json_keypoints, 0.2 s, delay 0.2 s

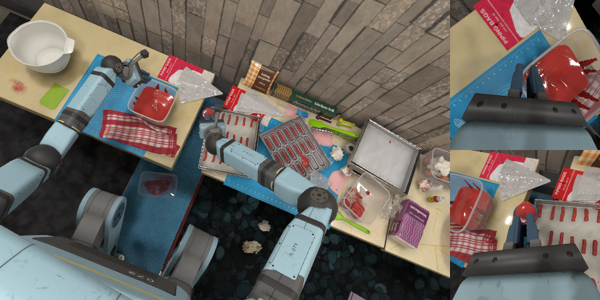R 675 -35 144, 70 38 -60, 46 -89 -1, 10. L 751 280 100, 43 -44 -79, -72 -70 0, 11. Camera 244 -109 1164, 31 -3 -95, 36 -92 15
{"right": {"points": [590.0, -80.0, 216.4, 667.6, -21.4, 144.5, 681.6, -48.1, 144.1]}, "left": {"points": [699.8, 333.4, 194.6, 740.0, 269.3, 100.1, 762.6, 291.2, 100.2]}}

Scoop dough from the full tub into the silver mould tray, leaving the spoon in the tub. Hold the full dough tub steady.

{"right": {"points": [585.4, 17.1, 226.8, 659.2, 76.1, 151.6, 672.9, 51.8, 151.1]}, "left": {"points": [699.9, 333.0, 192.7, 740.6, 269.6, 98.1, 762.1, 290.4, 98.2]}}
